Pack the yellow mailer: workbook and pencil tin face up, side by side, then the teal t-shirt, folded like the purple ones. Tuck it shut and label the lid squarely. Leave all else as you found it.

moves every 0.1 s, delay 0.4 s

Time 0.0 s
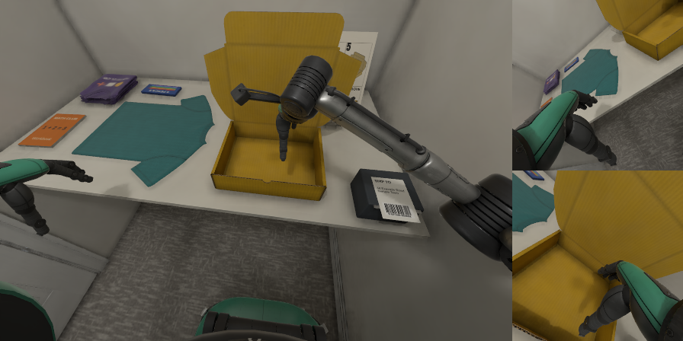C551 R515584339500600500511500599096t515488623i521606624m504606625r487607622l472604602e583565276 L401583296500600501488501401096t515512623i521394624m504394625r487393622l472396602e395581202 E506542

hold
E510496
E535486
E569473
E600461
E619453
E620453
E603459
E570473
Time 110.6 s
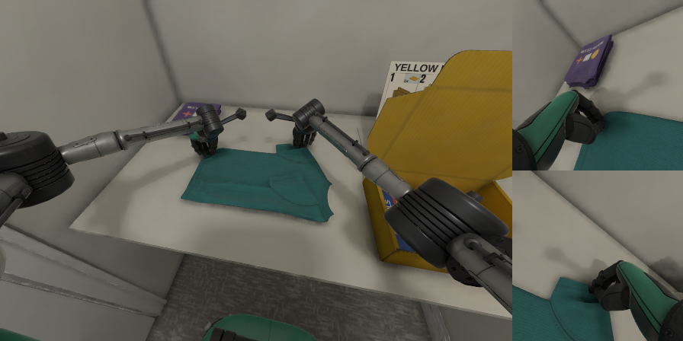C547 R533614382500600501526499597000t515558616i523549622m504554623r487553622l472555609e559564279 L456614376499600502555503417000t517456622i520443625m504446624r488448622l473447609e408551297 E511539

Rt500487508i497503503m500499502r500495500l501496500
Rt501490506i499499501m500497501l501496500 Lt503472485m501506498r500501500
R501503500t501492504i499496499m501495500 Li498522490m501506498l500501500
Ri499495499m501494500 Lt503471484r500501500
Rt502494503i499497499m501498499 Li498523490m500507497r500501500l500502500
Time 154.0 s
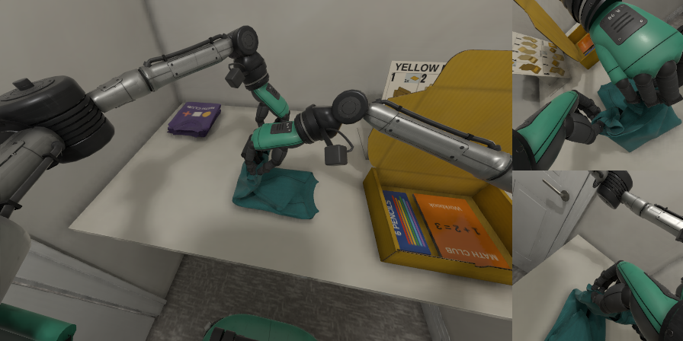C547 R500582319473596505406473519000t516544622i521558626m504557624r487553621l473554609e600554263 L506582353477597504405477519000t517455621i521440625m505441624r487444622l472442609e430537306 E511539

R516513496501500505500 L517513497501500505500
R516514497501500505500 L516514497501500505500
R515516496500500505500 L514515497501500505500
R514517497500500505500 L513515497501500505500
R513517497501500505500 L513516497501500505500
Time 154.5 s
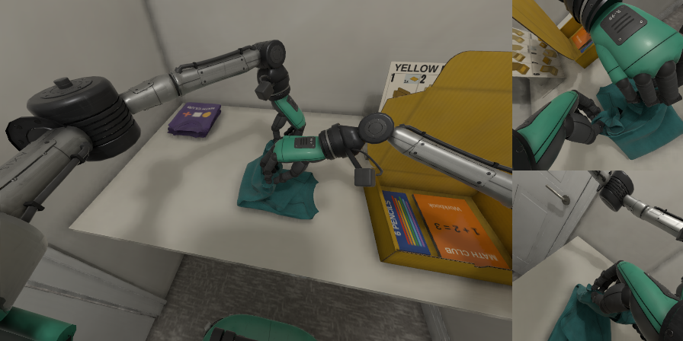C547 R508588318465594506408465519000t516544622i521558626m504557624r487553621l473554609e606558254 L515588351469595505407469519000t517455621i521440625m505441624r487444622l472442609e441537307 E511539

R512517498501500505500 L512516497501501505500
R511518497501500505500 L511517498501501505500
R510519497501500504500 L509518498501500505500
R508518498500500504500 L508517498501500504500
R505515499500500504500 L506514499501500504500
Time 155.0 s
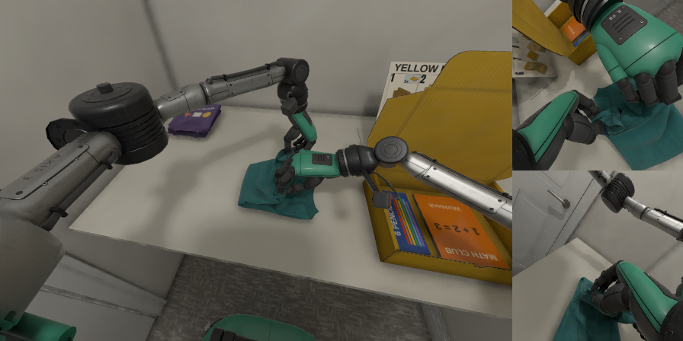C547 R515597316455589507413455518000t516544622i521558626m504557624r487553621l473554609e609565246 L522597350459591506411459519000t517455621i521440625m505441624r487444622l472442609e452540307 E511539

R503511499e500504496 L504511499501500503500
R502508499501500501500e501502498 L503508499501500502500
R502504499500500501500e500501499 Le502498500
hold
R500499500
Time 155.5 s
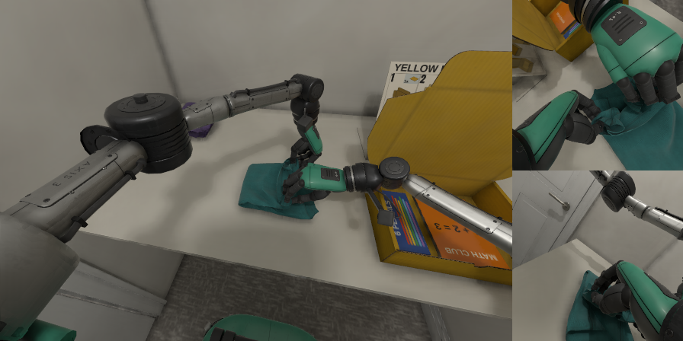C547 R518605315450586508416449517000t516544622i521558626m504557624r487553621l473554609e609569241 L525605349453588507414452518000t517455621i521441625m505441624r487444622l472442609e460543305 E511539

hold
hold
L500500500
hold
hold
hold
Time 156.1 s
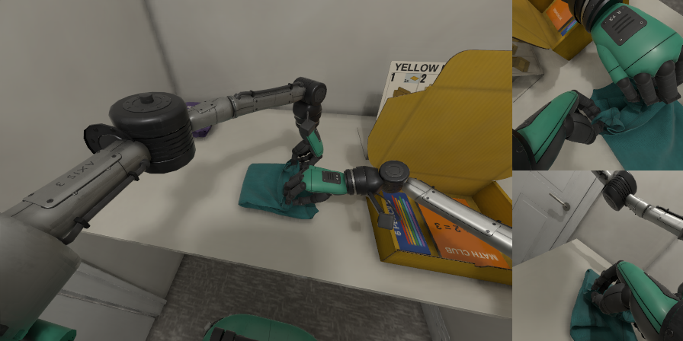C547 R519605315449586508416448518000t516544622i521558626m504557624r487553621l473554609e609569240 L525606349453588508414452518000t517455621i521441625m505441624r487444622l472442609e461542305 E511539

Rt501513495i500488496m500496499l500501500 L499500500t500491496i499509497m500503499
Rt500504499i500494498m500499500r500503501l499504500 Lt499500500i500504499m500501500r500497500l500497500
R500500500500500498500t499492501i500502499m500504500r500509501l500508500 L499501500499500497500t498511503i500498500m499497501r500494500l500494500
R499500500500500495500t499491502i499502500m500502501r500507500l500506500 L499501500499500493500t498514503i500497501m499496501r500493500l500493500
R499500500499500492500t499485501i500509500m500508500r500509500l501507500 L499501500498500489500t499518503i500492501m500493501r500492500l500493500
R500500501498500490500t500493501i500504500m500502500r500503500l500504500 L498501500498500486500t500508501i500497500m500498500r500497500l500497500
R501501501498499488500t500493500i500506500m500505500r500506500l500507500 L499501500498500483500t500506500i500495500m500496500r500496500l500496500
R501501500498499487500m500503500 L500502499497500481500t500502500l500497500
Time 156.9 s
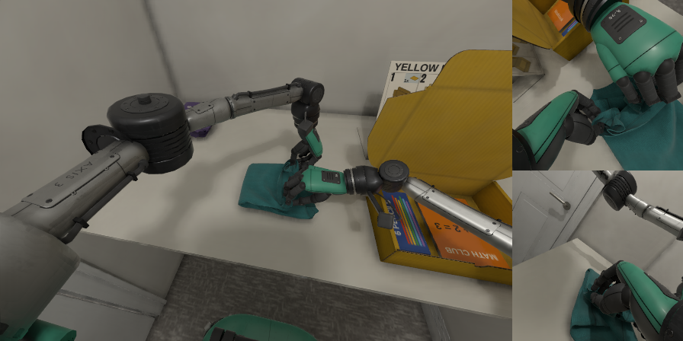C547 R519606315453588508414453518008t515537624i521559625m504560625r487560622l473561609e609569241 L525606349459591507411458518012t515466624i521439625m504438625r487438622l472436609e458543305 E511539

R502501501498500486500 L502503499496500481500
R505501502498500486500t500499500i500499500m500501500r501500500l500501500 L503503499496500481500t500500501i500501500m500499500l501500500
R508501502498500487500i500499500m500499500r500499500 L506503498497500482500t500499500i500501500m500501500l500501500
R509501502498500489500t500502500i500497500m500497500r500497500l500498500 L507502498498499485500t500497500i500502500m500503500r500503500l500503500e488512496
R511500502499500493500t501504500i500499500m500499500r500495500l500494500 L510501497499500491500t500495499m500501500r500506500l500506500
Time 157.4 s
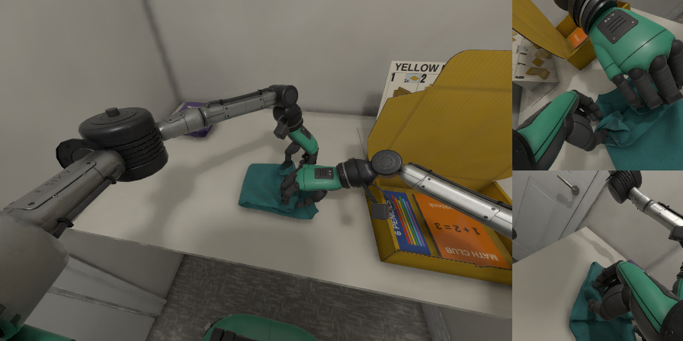C547 R520607316472596504406472519023t515528624i521566625m504566625r487567622l473568609e609563247 L526607349486599502403486520026t515474624i521433625m504433625r487433622l472431609e444550306 E511539

R513500502t501510498i500496499m500499499r500495500 L511500497t501491498i500504499m500501499
R514500502t500501500i500499500m501500500r500498500l500498500 L513500497t500499500i500501500m500501500r500503500l500502500
R514500501t500505498i500496499m500498499r500497500l500497500 L513500497t500495498i500503499m500502499r500503500l500502500
R514500499t500497501i500500501m500499501r500502500l500502500 L513500497t499503501i500500501m500501501r500498500l500498500
R514500498t500501500i500499500m500501500r500498500l500498500e507495493 L512499497t500498500i500501500r500502500l500502500
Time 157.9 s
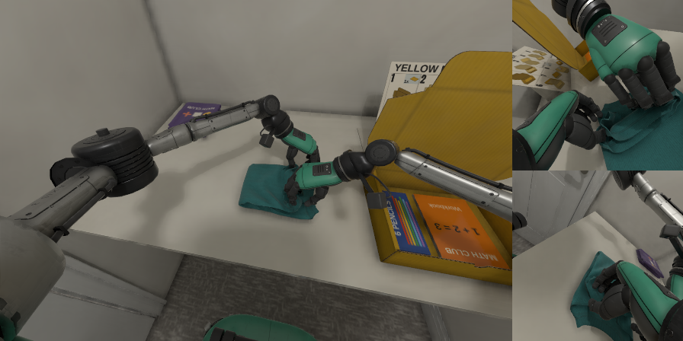C547 R526608317488599502403488519017t515532624i521563625m504564625r488562622l472564609e609559250 L532609348508600499402508520019t515469624i521435625m504435625r487437622l473436609e441556304 E511539

R513499498t501506499i500497499m500499500 L513499497t501494499i500503499m500501500
R513499498t500498501i500501500m500499500r500502500l500502500 L513500497t500502501i501500500m500501500r500498500l500498500
R513500497r500503500 L514499497i500499501
R513500497 L512498497i500498501
R509496498 L508496498t500502500
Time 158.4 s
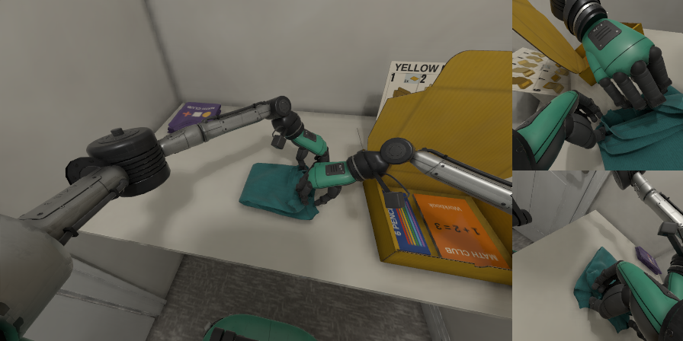C547 R534607316488599502403488519010t516536623i521560625m504563625r487560622l472562609e612557246 L539609346507600499402507520012t516465623i521439624m504436625r487440622l472438609e446555304 E511539

R505491500 L504492499
R501487501 L502488500
R500484500 L500484500
R500482500 L500482500
R499483500 L500482500e498489503
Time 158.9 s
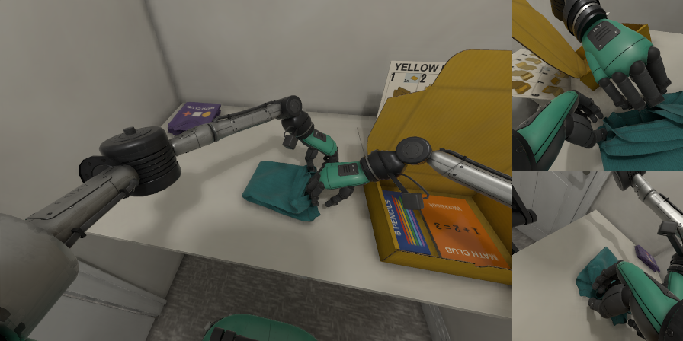C547 R539605316488599502403488519016t515531625i521562625m504563625r487563622l472565610e614556243 L544606345507600499402507520018t515470625i521437625m504437625r487436622l472434609e450555304 E511539

R499489500 L500489500
R500496500
hold
hold
hold
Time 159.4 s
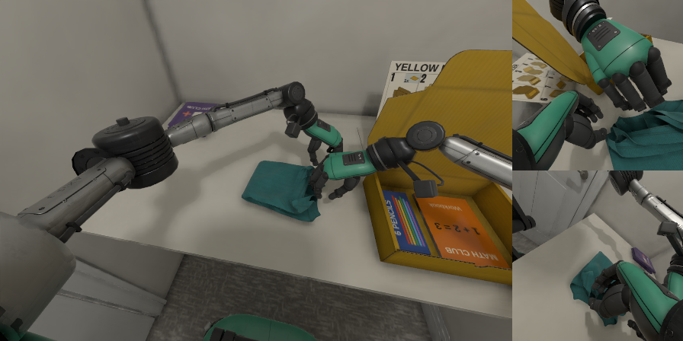C547 R539598316488599502403488519016t515531625i521562625m504563625r487563622l472565610e614554244 L544599345507600499402507520018t515470624i521437625m504437625r487436622l472434609e450551305 E511539

hold
R502494499500504499500 L495498500500500501500t500501500i500499500m500499500r500499500l500499500
R506489498499507498500t500499500i500501500m500501500r500501500l500501500 L489496500500501502500t500502500i500497500m500497500r500497500l500497500
R510483497499511496500 L482494500500502503500t500503500i500497500l500497500
R514479496498514494500t500498500i500501500m500502500r500502500l500501500 L478493500500502503500t500502500
R517478495498515494500i500501500m500501500 L477493501501502503500t500504500i500497500m500496500r500497500l500497500
R519481495498516494500t500498500i500502500m500502500r500502500l500502500 L477495500501503504500t500502500i500498500m500498500l500498500
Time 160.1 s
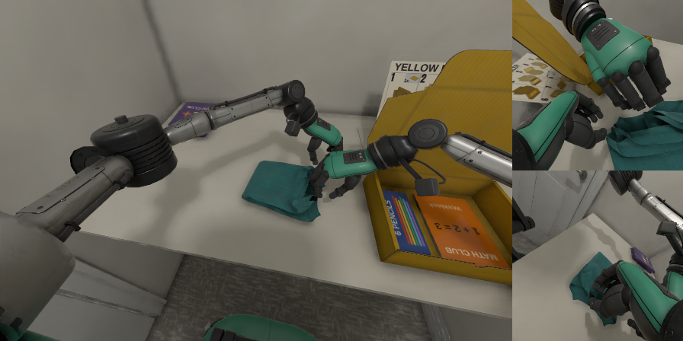C547 R539597315489599502403489523016t515531625i521562625m504563625r487563622l472565610e615552242 L542599345506600499402506520019t515471624i521436625m504436625r487436622l472434609e448550305 E511539

R522484494498516496500m500501500e510484481 L478497500500503503500t500503500i500497500m500496500r500497500l500496500
R526485493499516498500t500498500i500502500m500502500r500502500l500502500 L479499499500502502500m500498500l500498500
R530486492500517499500 L479500499500502501500t500503500i500497500m500497500r500497500l500497500
R532487492500517500500t500498500i500502500m500502500r500502500l500502500 L479500499500502500500e482498498
R535489491500517500500 L479500498499502500500t500503500i500498500m500498500l500498500
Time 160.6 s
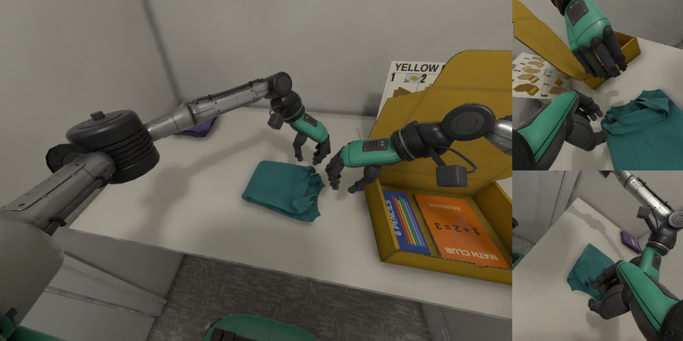C547 R548587313499600500412499548021t515529625i521565625m504565625r487565622l472567610e620545235 L531596345500600500403500524028t515475624i521432625m504432625r487431622l472429609e440549306 E511539

R537490490499516500500t500498500i500502500m500502500r500502500l500502500 L479501498500502500500i500498500r500498499l500498500
R537491489499516500500 L480502498500502500500t500502500i500498500m500498500
R537491489500517500500t500498500i500502500m500502500r500502500l500502500 L481501499500502500500t500502500i500498500m500498500r500498500l500498500
R536492489500517499500 L482501498499502500500i500498500r500498500
R534493488500517499500t500498500i500502500m500502500r500502500l500502500 L483502498499502500500t500502500i500498500m500498500l500498500
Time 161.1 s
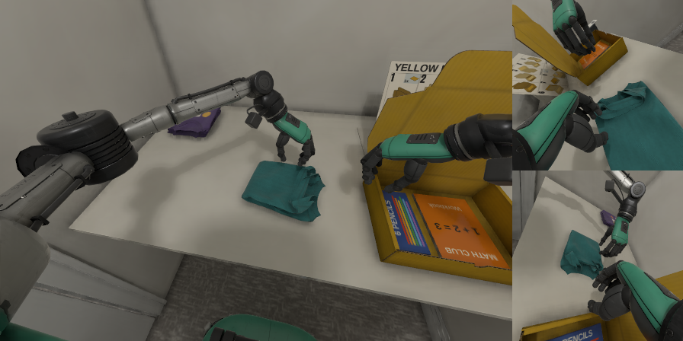C547 R565581309500600500431500573025t515527625i521567625m504567625r487568622l472570610e624538218 L519596345500600500404500528035t515478624i521429625m504428625r487428622l472426609e430549305 E511539

R531494486500517500500 L484502499500502500500
R529494484500517500500t500498500i500502500m500502500r500502500l500502500 L484502499t500502500i500499500r500499500l500498500
R527494481499516500500 L485503498500501501500
R526495477499516500500t500498500i500502500m500502500r500502500l500502500 L486504498500502501500i500499500m500499500r500498500
R526495474500517500500e488491465 L486504499
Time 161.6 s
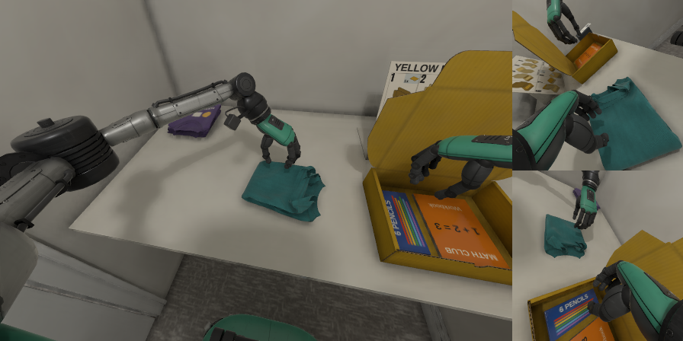C547 R584577303500600500457500590030t515524625i521570625m504570625r487570622l472572610e624533201 L510597344500600500405500531040t515480624i521425626m504425625r487425621l472423609e423550303 E511539

R524496472500517500500t501497500i500502500m500502500r500502500l500502500e486492463 L487504499499501500500t501501500i500499500m500499500l500499500e491499497
R522496469500517500500e483493463 L488504499499501500500
R521496468500516499500l500502500e480490463 L488504499500502500500t500502500i500499500m500499500r500499500
R519497469499515499500t500499500i500501500m500501500 L489506498t500501500
R516499472499513500500t500499500r500501500 L492505499500501500500
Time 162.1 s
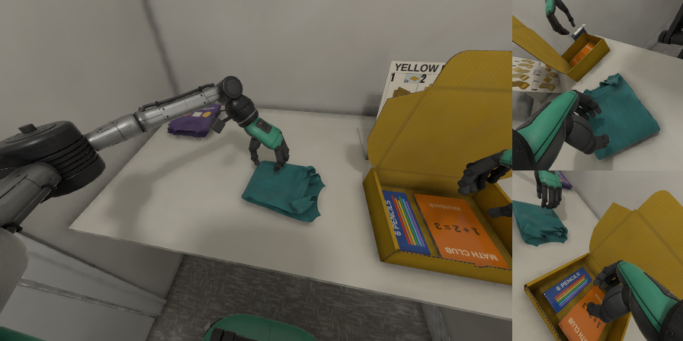C547 R600574289499600500491500600036t515522625i521572625m504573625r487573622l472575610e618527182 L501599343499600500406499534043t515482624i521424626m504424626r487423621l472422609e417550301 E511539

R512499479500510500500 L495503500
R508499485500507500500 L496502499
R504499492 L498501499
R501500497499501500500
R500500500
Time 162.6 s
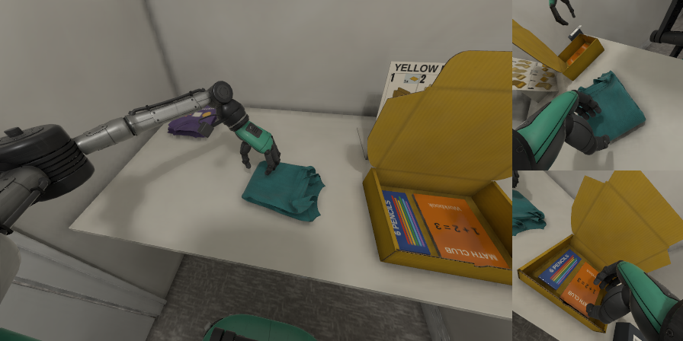C547 R609573275500600500515500599039t515520625i521574625m504574625r487574622l472576610e608523166 L497602343499600500407499536045t515483624i521423626m504423626r487422621l472421609e414551299 E511539

hold
hold
L498499500
L495499499 B501498498
L493500499 B502497496
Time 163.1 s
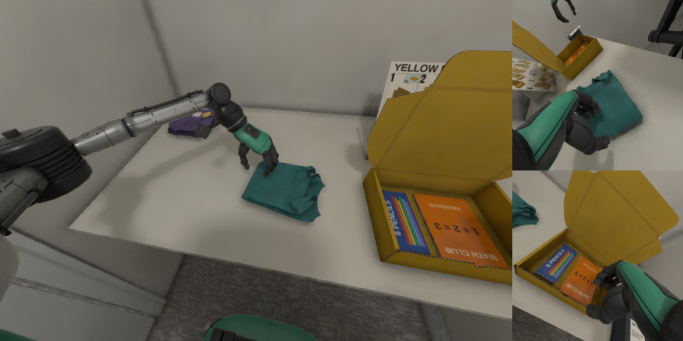C547 R610573272500600499520501598039t515520624i521574625m504574625r487575622l472576610e606522164 L496602343499600500407499536045t515483624i521423626m504423626r487422621l472421609e414551299 E511539

L492500499500499500500 B502496495
L489500499 B502495494
L485499498500498500500 B503493493
L484499497500498500500 B504492492
L482500497500498500500 B504491491
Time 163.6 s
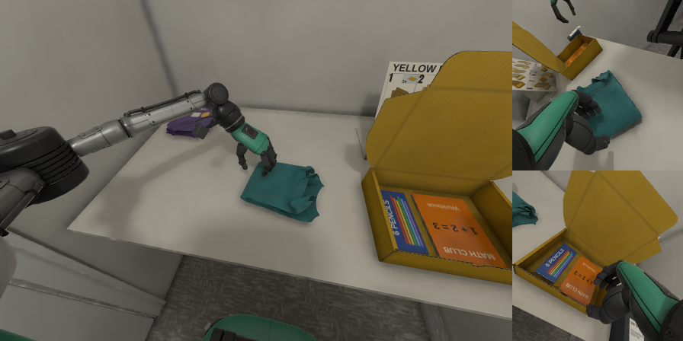C547 R610573273500600499520501598039t515520624i521574625m504574625r487575622l472576610e606522164 L493602343499600500407499536045t515483624i521423626m504423626r487422621l472421609e411551298 E511539

L480500497500498500500 B504490489
L477500496500498500500 B505489488
L476500495500497500500 B506488487
L475500495499497500500 B506487487
L473500495499497500500 B506487486
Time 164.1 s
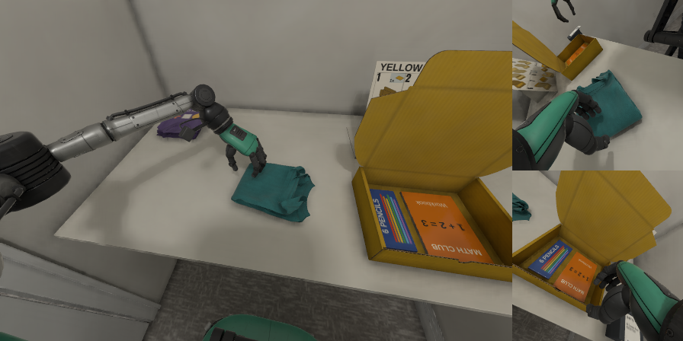C547 R610573273500600499520501598039t515520624i521574625m504574625r487575622l472576610e607522164 L485602342500600500405500533045t515483624i521423626m504423626r487422621l472421609e405550294 E511539

L471499494500497500500e480492484 B506486485
L470499493500497500500 B507485484
L469500492500497500500 B507485484
L470500492499497500500 B507485484
L469500492499497500500 B507485484
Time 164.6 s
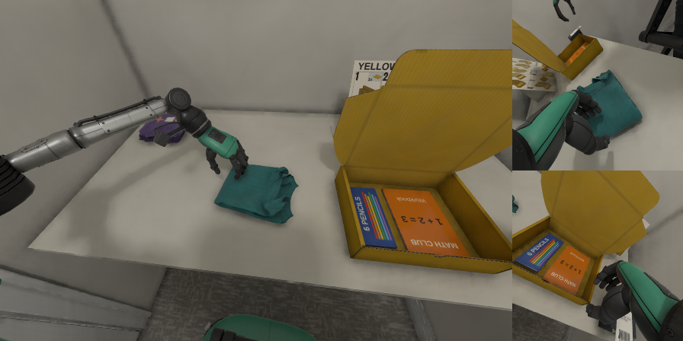C547 R610573273500600499520501598039t515520624i521574625m504574625r487575622l472576610e606522164 L470602339500600500404500527045t515483624i521423626m504423626r487422621l472421609e393549286 E511539

L468500491500497501500 B507485483
L469500491500497501500 B507484483
L469499491500497500500 B507484483
L470499490499496500500 B507485483
L470500490499496500500 B507485484
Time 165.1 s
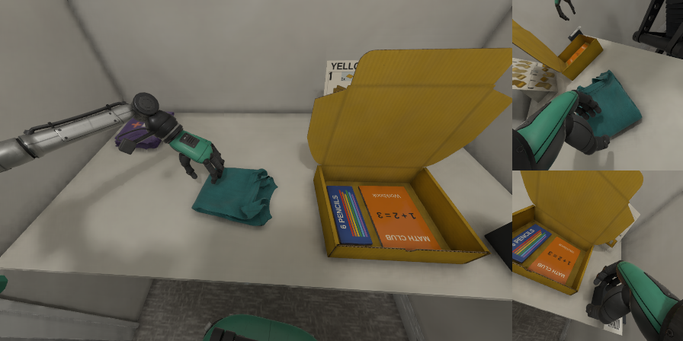C547 R610573273500600499520501598039t515520624i521574625m504574625r487575622l472576610e607522164 L455602335500600500402500522045t515483624i521423626m504423626r487422621l472421609e385545276 E511539

L471500490500497500500 B507485485
L472500490500498500500 B506486485
L474500490499497500500 B506487485
L475500490499497500500 B506487486
L476500490500497500500 B506488487
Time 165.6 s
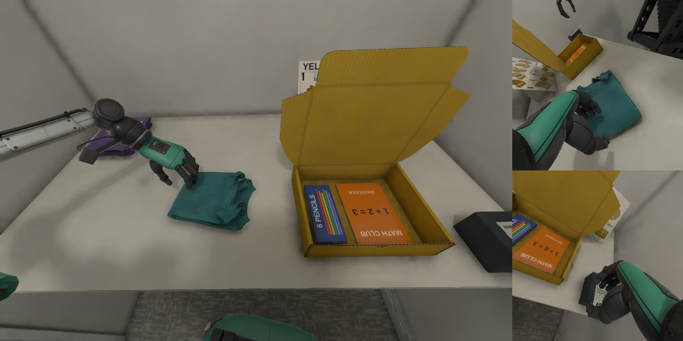C547 R610573273500600499520501598039t515520624i521574625m504574625r487575622l472576610e607522164 L439602330500600500401500515045t515483624i521423626m504423626r487422621l472421609e378540265 E511539

L478500491 B505489488
L480499492500498500500 B504489489
L482500492 B504490490
L485500492500498500500 B504492491
L486500494 B504493492
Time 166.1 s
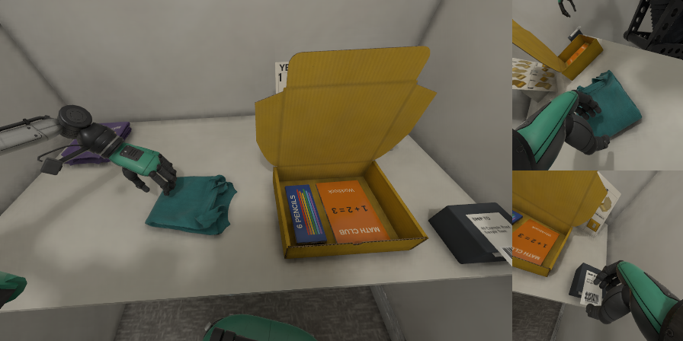C547 R610573273500600499520501598039t515520624i521574625m504574625r487575622l472576610e606522164 L425602325500600500401500510045t515483624i521423626m504423626r487422621l472421609e373535255 E511539

L488500496499499500500 B503494494
L491500497499499500500 B502495495
L494500497500499500500 B501497496
L496499497 B501498497
L497499499
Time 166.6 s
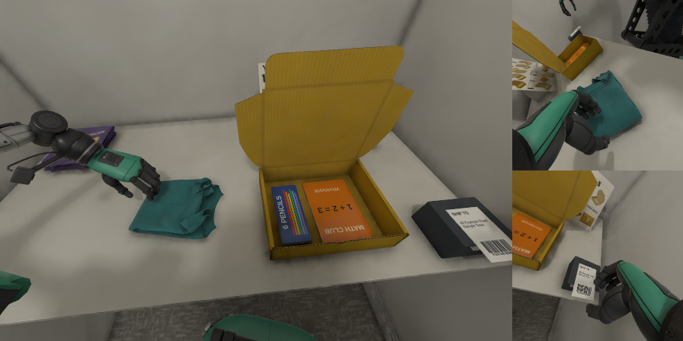C547 R610573273500600499520501598039t515520624i521574625m504574625r487575622l472576610e606522164 L416602321500600500400500508045t515483624i521423626m504423626r487422621l472421609e372532250 E511539

hold
hold
hold
E501501
E509504
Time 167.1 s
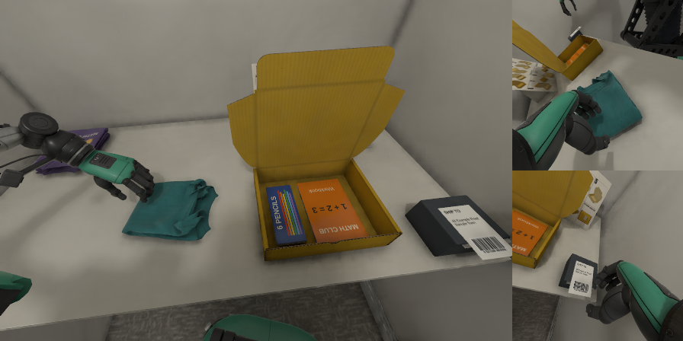C547 R610573273500600499520501598039t515520624i521574625m504574625r487575622l472576610e606522164 L414602320500600500400500506045t515483624i521423626m504423626r487422621l472421609e371532248 E511539

E521509
E526510
hold
hold
hold
hold
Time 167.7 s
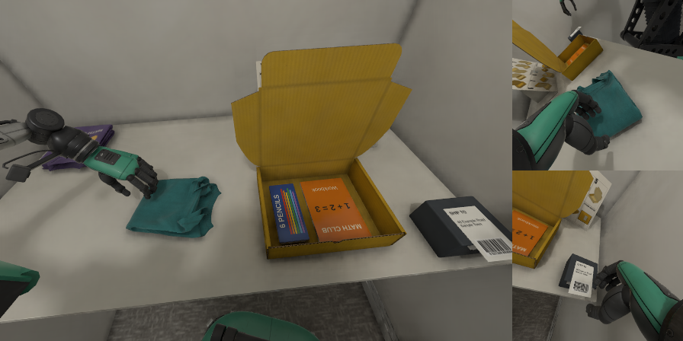C548 R612573268500600499524501597039t515520624i521574625m504574625r487575622l472576610e603522160 L419602324500600500401500511045t515483624i521423626m504423626r487422621l472421609e372531255 E514540

hold
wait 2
L500502500500500499500l501499500
L500506499500500498500
L499509499500500497500
L499511499499500497500t500501500i500499500m500499500
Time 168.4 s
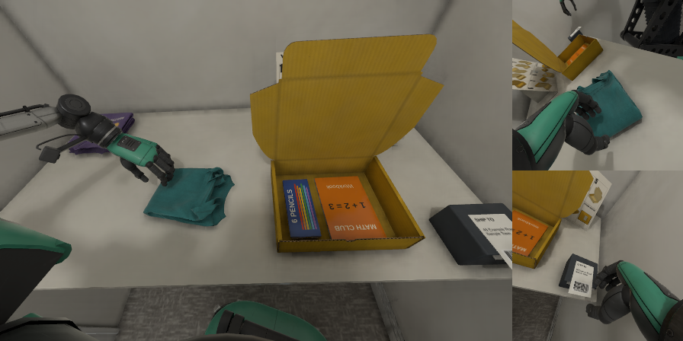C549 R614572262500600499529501596039t515520624i521574625m504574625r487575622l472576610e600522154 L424601328500600500401500516045t515483624i521423626m504423626r487422621l472421609e374531261 E517541

L499513499499500497500
L500513499500500496500
L499511499500500496500
L500509499500500497500
L500508500500500498500
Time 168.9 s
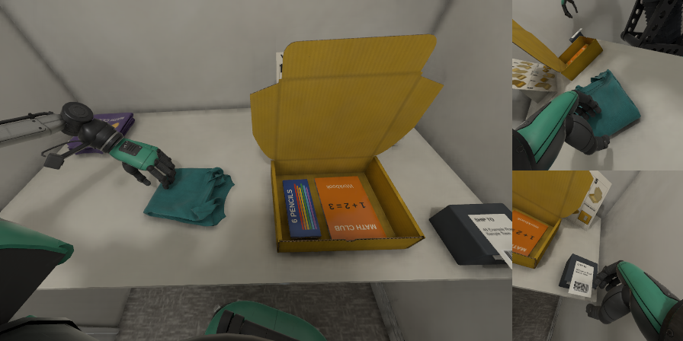C549 R614572262500600499529501596039t515520624i521574625m504574625r487575622l472576610e600522154 L424607328506600499401506516046t515484624i521423626m504422626r487422621l473420609e374532262 E517541

L500506500
L500503500499500499500
hold
L500500500500500500500
Lm501500500
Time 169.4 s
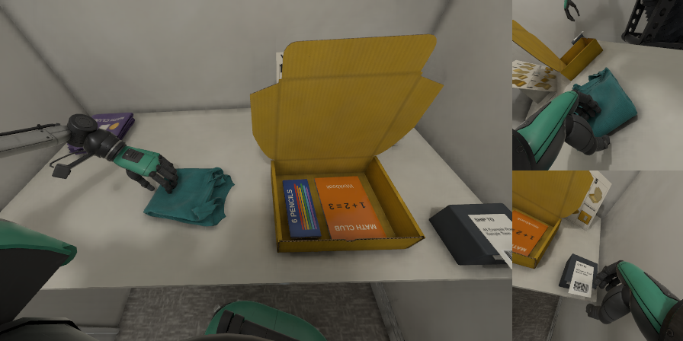C549 R614572262500600499529501596039t515520624i521574625m504574625r487575622l472576610e600522154 L424611328510600499402510516047t515484624i521422626m504422625r487422621l473420609e375533263 E517541

hold
L500500500
L500502500
L500503500
Lm499500500
L500502500
hold
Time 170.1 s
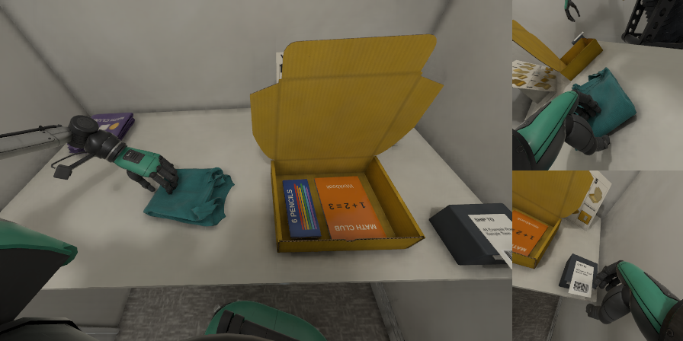C549 R614572262500600499529501596039t515520624i521574625m504574625r487575622l472576610e600522155 L424612328510599498402510516047t515484624i521422626m505422625r487422621l473420609e375533264 E517541

L500502500
hold
hold
L501502500
hold
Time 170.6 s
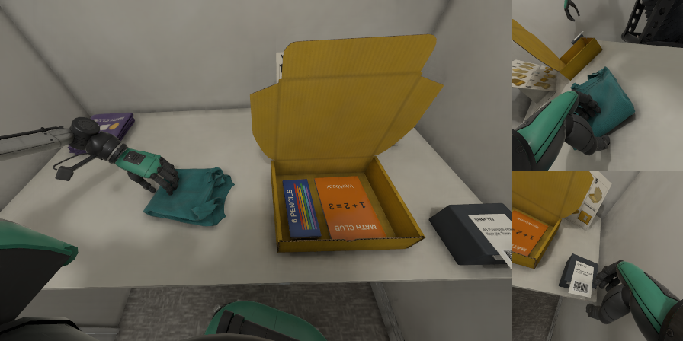C549 R614572262500600499529501596039t515520624i521574625m504574625r487575622l472576610e600522155 L424613328510599498402511516046t515484624i521423625m504423625r487422621l473420609e375534264 E517541

Li499499500
Lm500499500
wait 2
L500502500500500499500i500499500
L500503500500500498500
L500503500500500498500
L500502500
L500502500499500499500t500498500i500501500r500504500l500505500
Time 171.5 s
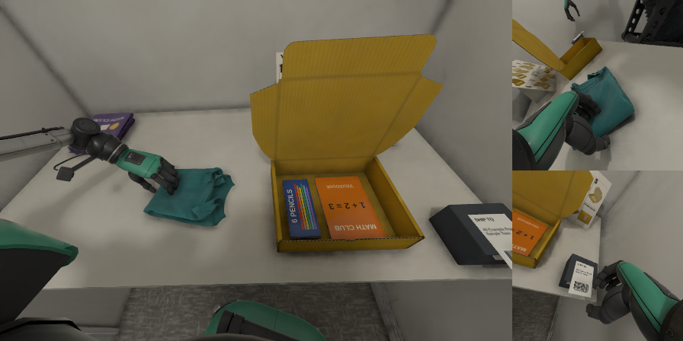C549 R614572262500600499529501596039t515520624i521574625m504574625r487575622l472576610e600522155 L424613328512599498402512516046t515484624i521423625m504422625r487422621l473420609e375534264 E517541

L501503500t500492499i500504500m500502500r500505500
L502503499500500498500t501486498i500507499m500503499
L503503499500500497500t502478496i500510499m500505499r500503500l500502500
L502502500499500497500t501483496i500510498m500506499r500504500l500503500
L502502500499500498500t501485496i500511498m500507499r500504500l500505500
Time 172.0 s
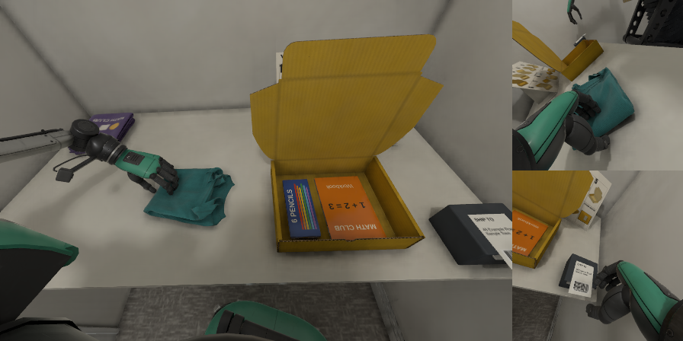C549 R614572262500600499529501596039t515520624i521574625m504574625r487575622l472576610e600522155 L424613328514599498402515516042t515481624i521424625m504424625r487426621l473424609e375534264 E517541

L502502499500500498500t501490497i500510498m500507499r500505500l500506500
L502502499500500498500t500494499m500505500r500505500l500505500
L501502499500500498500t500495499i500507499m500504500r500505500l500504500
L501503499499500498500m500503500r500504500l500504500
L502503499499500498500t500494498i500507499m500504500r500504500
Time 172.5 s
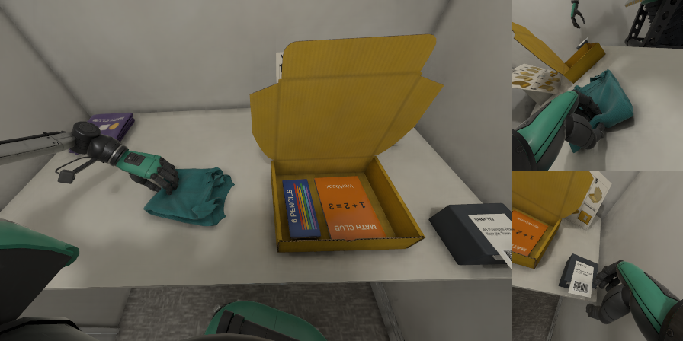C549 R614572262500600499529501596039t515520624i521574625m504574625r487575622l472576610e600522155 L426613328519598497403519516011t517459619i521435623m504432623r487431621l473430609e375535265 E517541

L502502500499500498500l500503500
L502502499500500497500t500492498i500507499m500504500r500503500
L502503499500500497500t500491497i500508498m500504499r500503500l500503500
L502503499499500498500
L503502499499500498500t500490496i499509497m500504499r500503500l500503500
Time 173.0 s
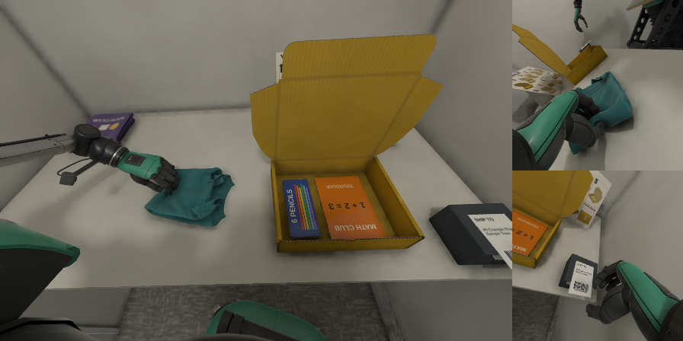C549 R614572262500600499529501596039t515520624i521574625m504574625r487575622l472576610e600522155 L427613328523597496404524515006t517459620i521438624m504437624r487437622l473435609e376535266 E517541

L503502499500500498500
L502502499500501498500
L502502500499501497500t501489496i500510497
L502502500499500497500m501503499r500501500
L501503500499500498500
